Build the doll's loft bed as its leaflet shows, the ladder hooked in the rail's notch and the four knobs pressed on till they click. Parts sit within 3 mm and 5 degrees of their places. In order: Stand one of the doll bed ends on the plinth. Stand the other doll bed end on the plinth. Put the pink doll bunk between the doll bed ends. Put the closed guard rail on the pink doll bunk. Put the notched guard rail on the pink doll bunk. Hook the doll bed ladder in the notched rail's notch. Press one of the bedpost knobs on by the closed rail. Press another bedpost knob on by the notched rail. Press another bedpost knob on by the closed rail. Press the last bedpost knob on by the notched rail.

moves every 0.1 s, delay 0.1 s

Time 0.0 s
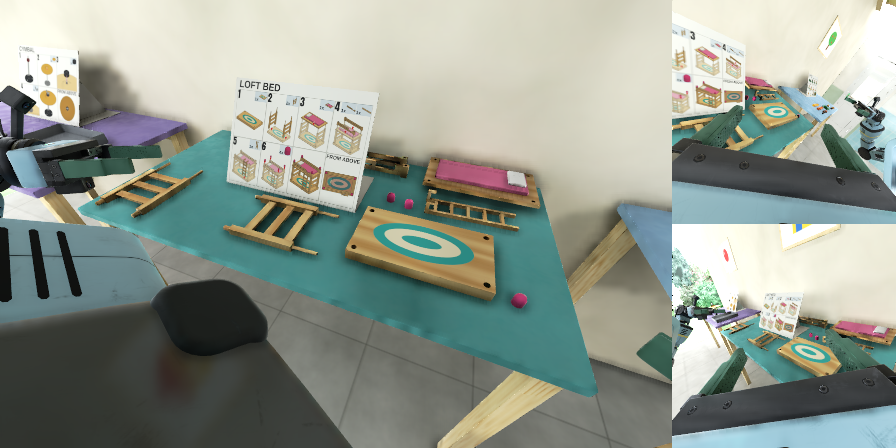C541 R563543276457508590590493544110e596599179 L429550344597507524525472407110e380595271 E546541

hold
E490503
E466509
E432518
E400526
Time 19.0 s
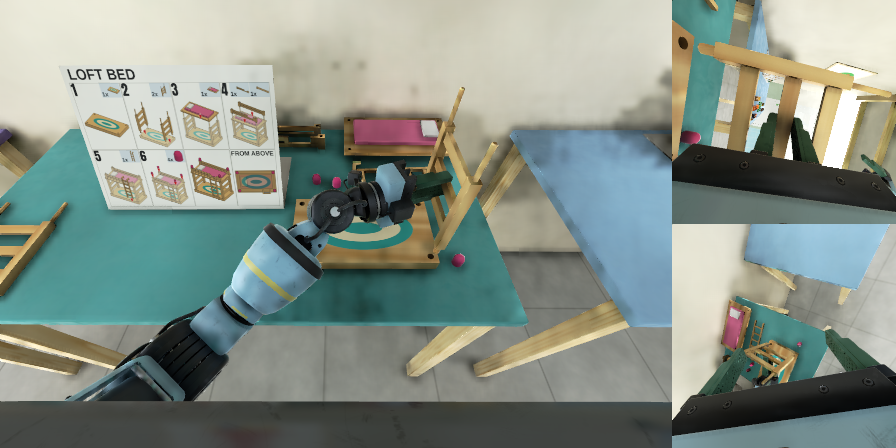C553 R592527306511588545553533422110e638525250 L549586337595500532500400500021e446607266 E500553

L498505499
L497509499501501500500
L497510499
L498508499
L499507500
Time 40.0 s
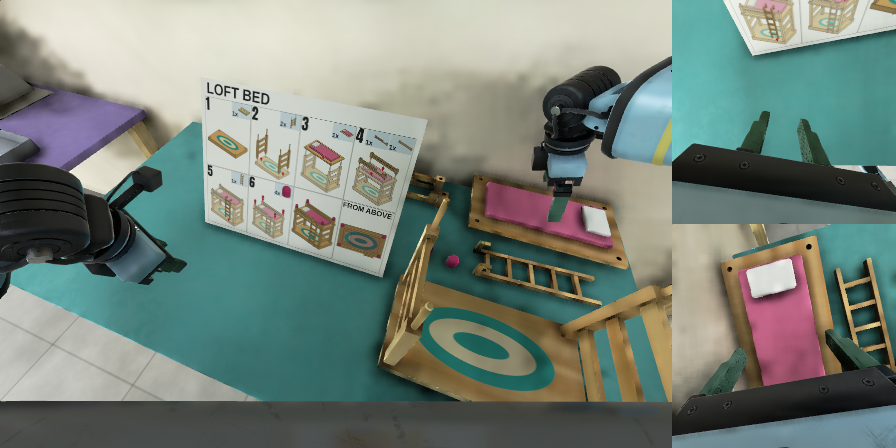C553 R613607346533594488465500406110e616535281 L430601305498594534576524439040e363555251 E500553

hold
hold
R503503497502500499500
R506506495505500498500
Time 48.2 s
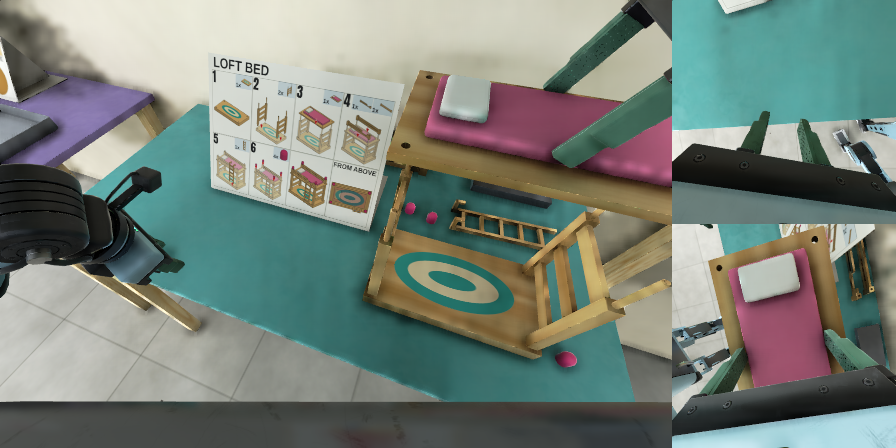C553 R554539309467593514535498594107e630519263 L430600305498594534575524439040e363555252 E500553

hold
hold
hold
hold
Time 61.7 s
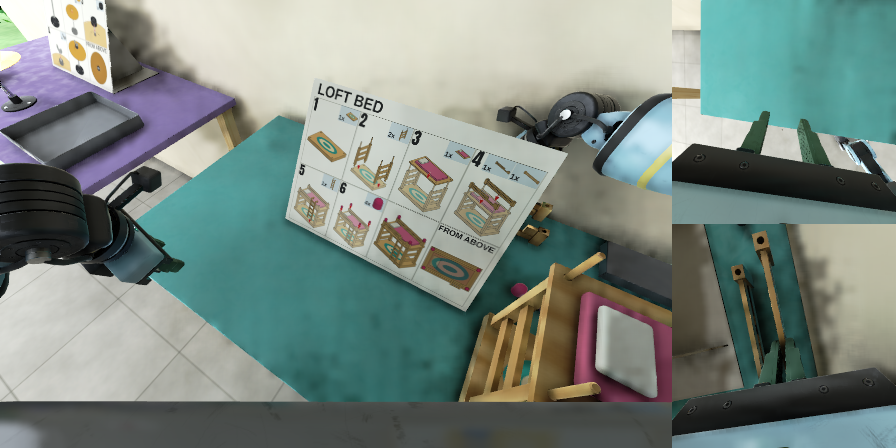C553 R583611362470593520553499585006e620547278 L430601305498594534575524439040e363555251 E500553

R488450497499500496500
R486445497499500496500
R486443496499500497500
R486442496499500496500
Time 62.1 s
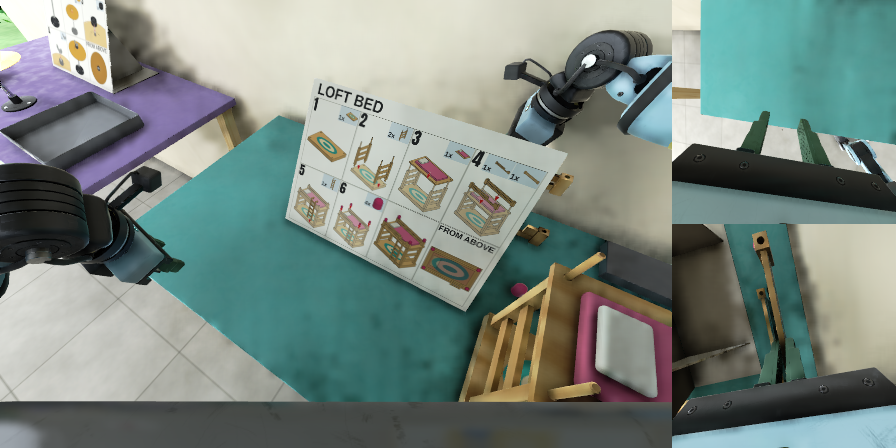C553 R578588361475595519553497585006e619537278 L430601305498594534575524439040e363555251 E500553

R486442496498499496500e489470507
R485442497498499496500e485469507
R485442496499500496500e484470507
R485444491499500497500e487471502
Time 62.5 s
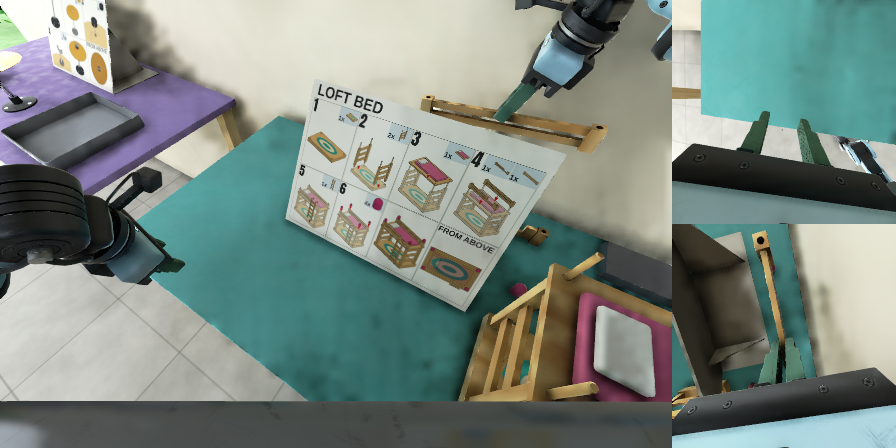C553 R572563359481597517553495585006e614525281 L430601305498594534575524439040e363555251 E500553

R484445484499499498500
R483453472500498500500
R482461461500497502500
R484473452500497504500
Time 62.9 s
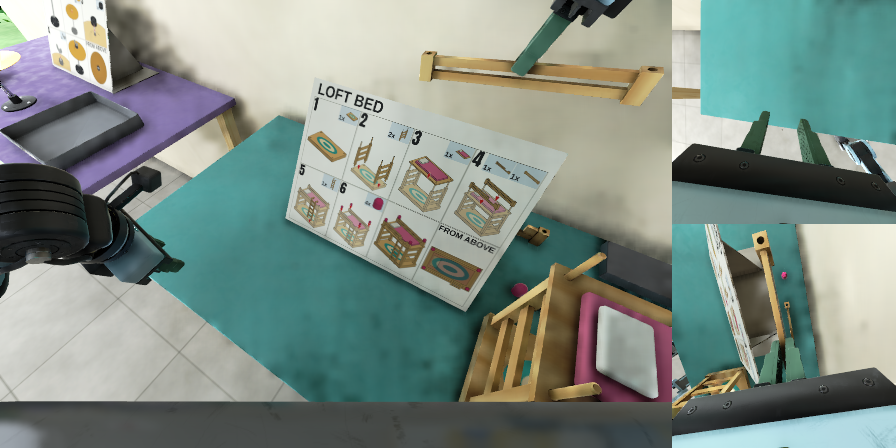C553 R565544351481597517551495586006e612516280 L430601305498594534575524439040e364555251 E500553

R484484446500496505500
R485493445501496506500
R486497447501496506500e525504474
R489498454500497506500
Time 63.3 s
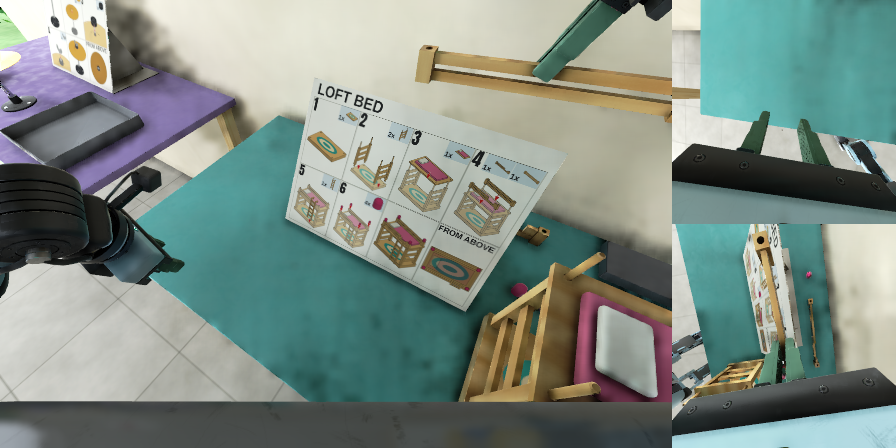C553 R558537328474595518547496588006e622515270 L430601305498594534575524439040e363555251 E500553

R491499463499497505500
R494500475499498503500
R496500484500499502500
R497500491
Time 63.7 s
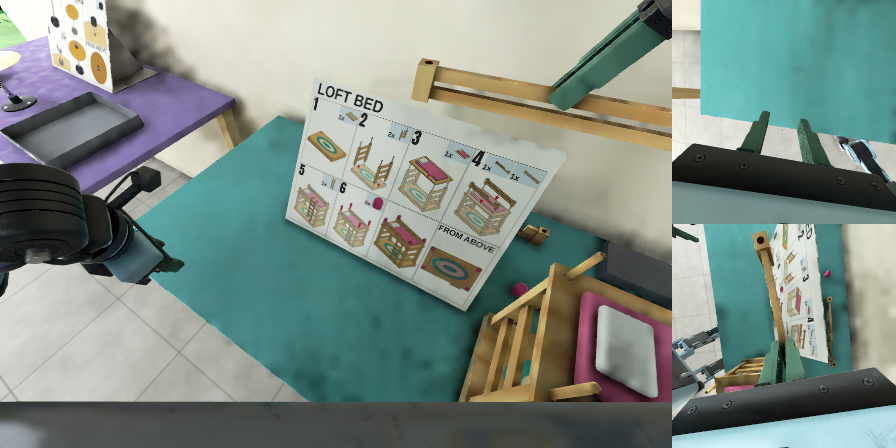C553 R555536314468593517544499590006e629517262 L430600305498594534575524439040e363555251 E500553

R498500495500499501500
hold
hold
hold
B497498497
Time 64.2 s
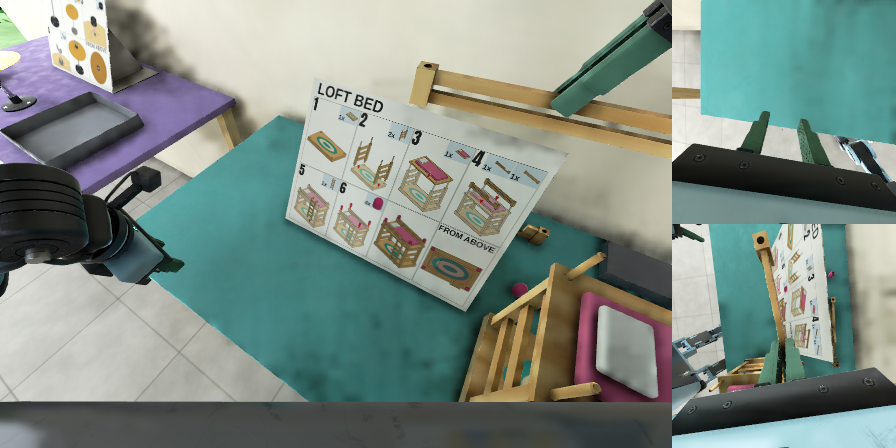C553 R555536312467593516543499590006e630517262 L430600305498594534575524439040e363555251 E500553

B490492489
B480485479
B471478469
B464473461
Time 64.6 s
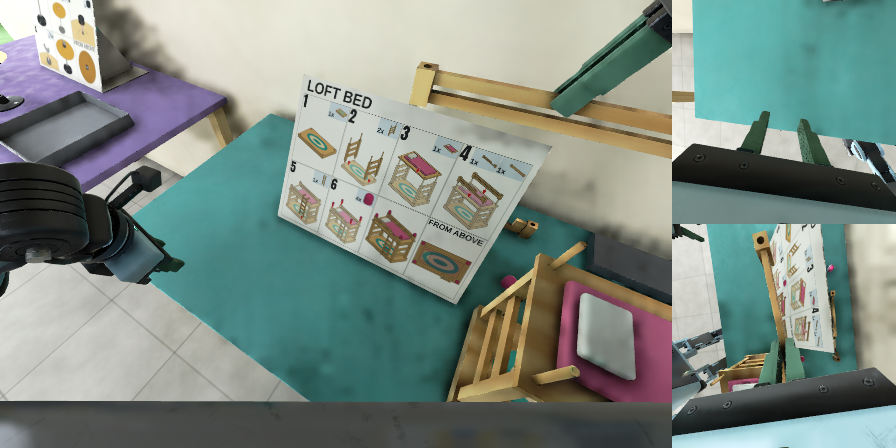C553 R555537312467593516543500590006e632517257 L430601305498594534575524439040e366555251 E500553

B461470457
B462471458
B465474462
B472478469
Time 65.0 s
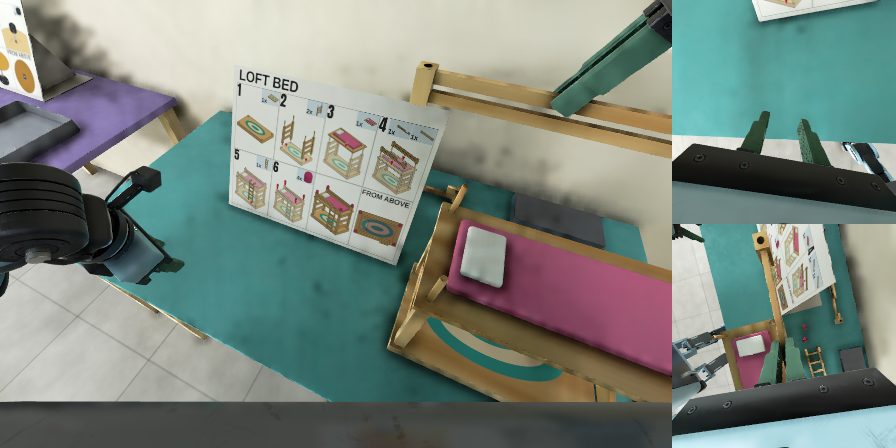C553 R555536312467593517543499590006e629517262 L430600305498594534575524439040e363555251 E500553

B481485479
B491493490
hold
hold
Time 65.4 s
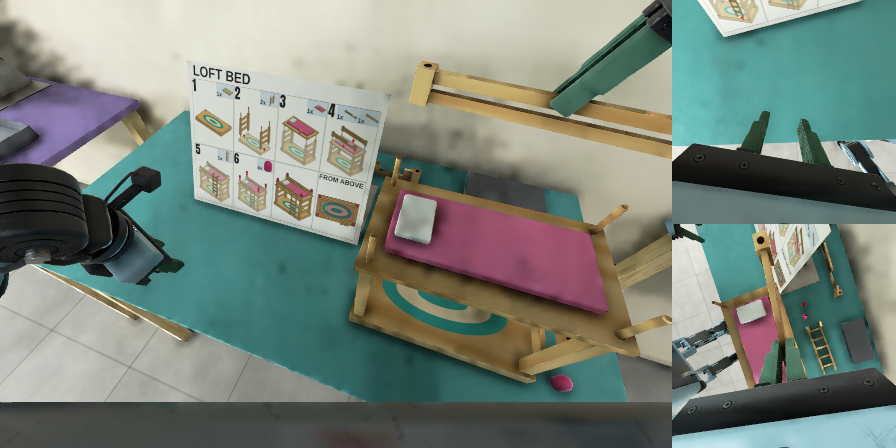C553 R554536312467593517543499590006e629517262 L430600305497594534575524439040e363555251 E500553

hold
hold
hold
hold
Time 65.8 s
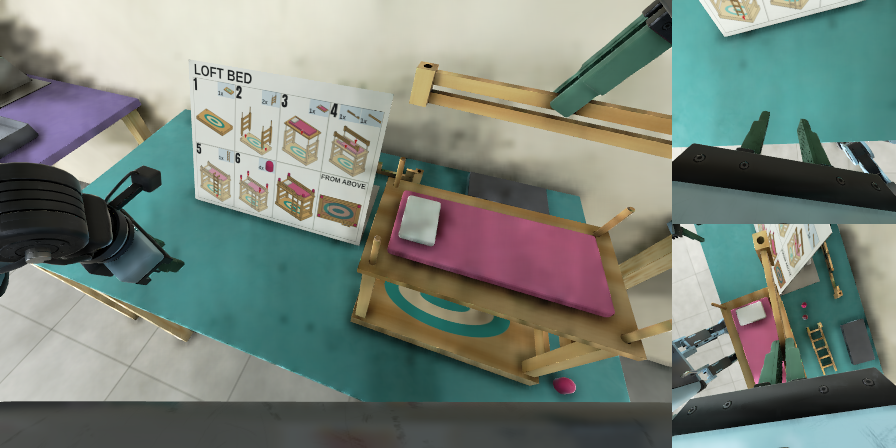C553 R555536312467593516543499590006e629517262 L430600305498594534575524439040e363555251 E500553

hold
R501496499501498501500
R503493498502496503500
R503499498502494503500
